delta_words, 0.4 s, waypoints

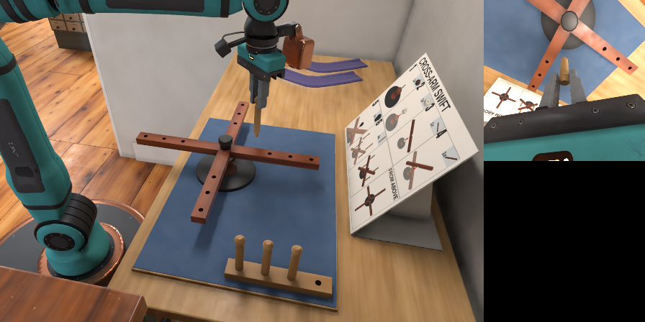R 46 395 689, 0 100 -1, -56 1 83, 17. Camera 609, 1 64 77, 100 -2 0

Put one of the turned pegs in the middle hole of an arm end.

R left 34 up 9 away 111 tipaway 0 close 8
